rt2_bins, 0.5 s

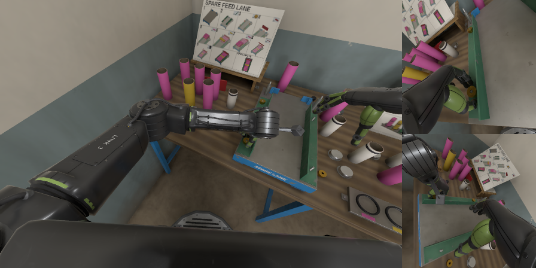R 364 -350 295, 0 0 -100, 91 42 0, 96, tips 15 -12 123, 21 106 124, 4 106 125, -13 107 122, -28 104 102. L 428 -168 106, -9 4 -100, -99 8 9, 36, tips 15 -21 124, 24 -72 126, 6 -72 125, -10 -40 66, -21 -39 59. Base. Head 3 55. Camera 95 0 610, 57 3 -82, 5 -100 0

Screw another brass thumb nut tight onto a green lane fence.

0 128 128 128 128 128 128 0 128 128 128 128 128 128 128 128 128 128 128 128 128 128 128 128 128 125 130 126 152 166 128 128 129 128 129 128 128 128 128 128 128 129 127 128 129 128 128 128 128 128
